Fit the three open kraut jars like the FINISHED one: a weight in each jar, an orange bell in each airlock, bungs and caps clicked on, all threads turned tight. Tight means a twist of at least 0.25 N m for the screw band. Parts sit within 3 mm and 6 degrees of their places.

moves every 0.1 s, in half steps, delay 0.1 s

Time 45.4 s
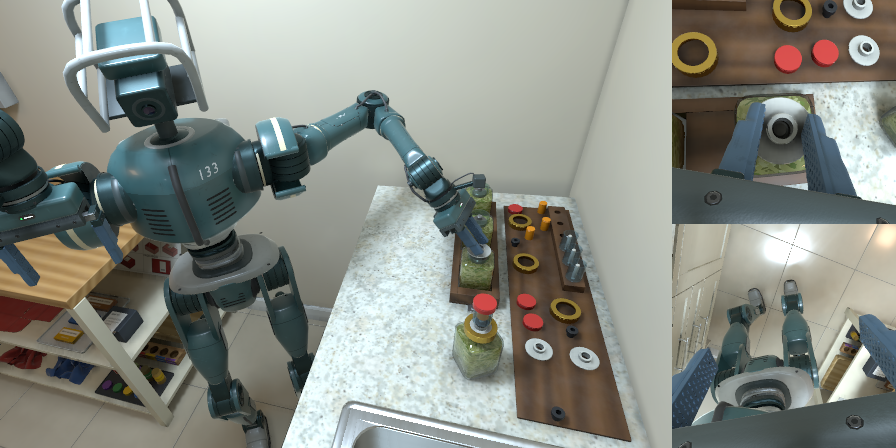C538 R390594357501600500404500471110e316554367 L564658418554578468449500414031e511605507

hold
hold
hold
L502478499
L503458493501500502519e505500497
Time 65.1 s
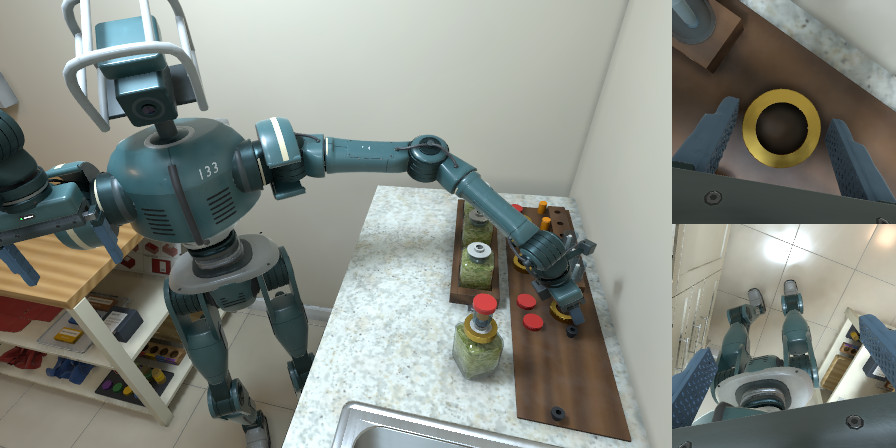C538 R390594357501600500404500471110e316554367 L608687394545589507511502401068e537611444

hold
hold
L500500500498500501480
hold
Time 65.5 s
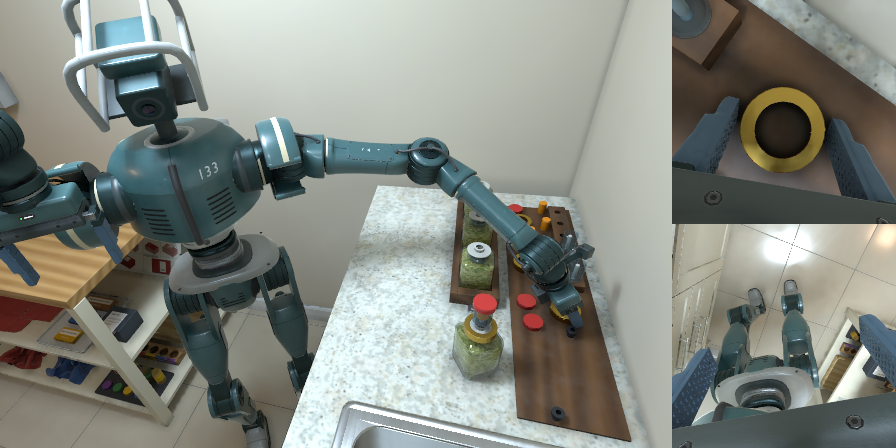C538 R390594357501600500404500471110e316554367 L608689394545589506511502401068e537612443

hold
hold
hold
hold
L497470502
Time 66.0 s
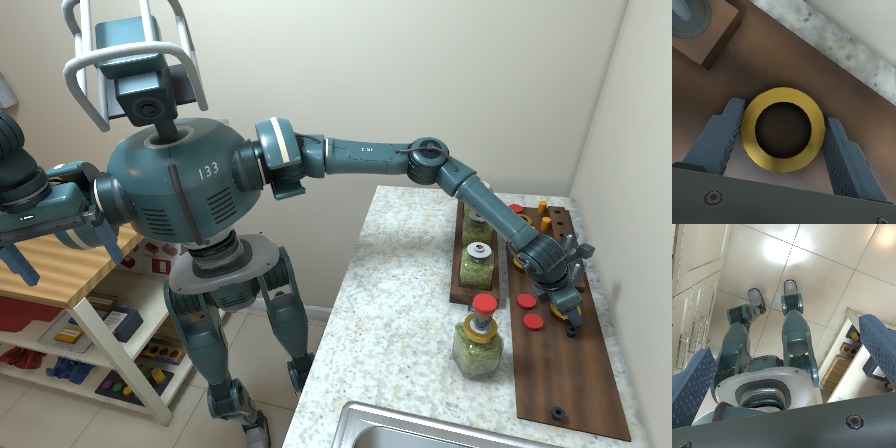C538 R390594357501600500404500471110e316554367 L608689394545589506511501401059e537612444

L491440504500502497500
L473422517500506497500
L453424528500512497500
L438430536499516496500
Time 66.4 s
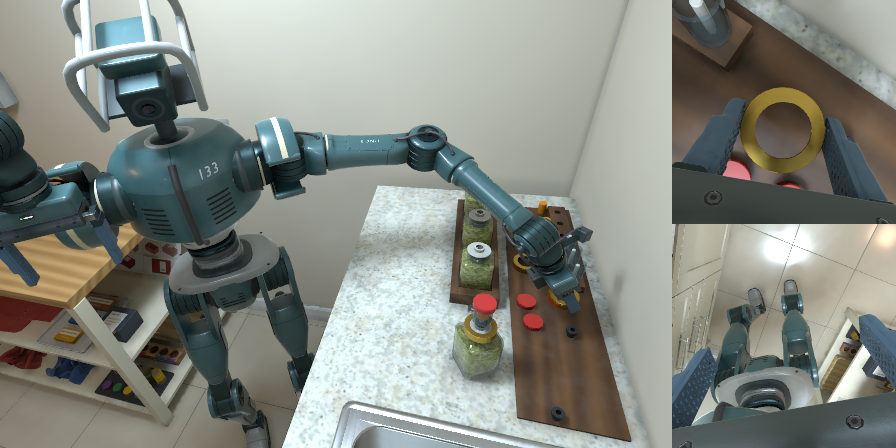C538 R390594357501600500404500471110e316554367 L603677397546588505508501400059e537608451

L429436542501518494500
L426440544501518494500
L423442544499520496500e469500592
Re500506500 L423442544499520496500e464506588
